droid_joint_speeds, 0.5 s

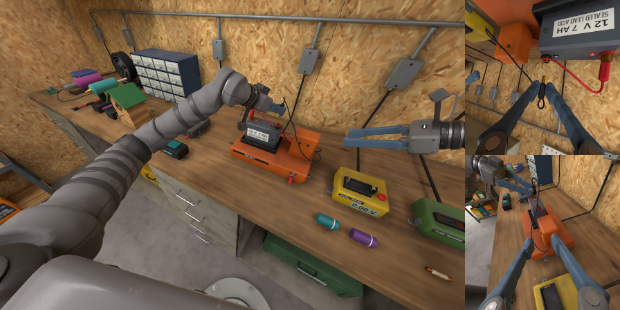R joints 50 72 -35 110 -83 66 -52, 551 -263 230, 43 75 -50, 87 -50 1, 40. L joints 70 26 -54 104 -147 75 2, 654 -37 244, 61 -61 -50, 71 71 0, 13. Camera 100 18 530, 69 15 -70, 22 -98 0

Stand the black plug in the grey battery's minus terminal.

[0.00, 0.00, 0.00, 0.00, 0.00, 0.00, 0.00, 0.68, -0.01, -0.01, -0.01, -0.01, -0.01, -0.01, 0.00, 1.00]
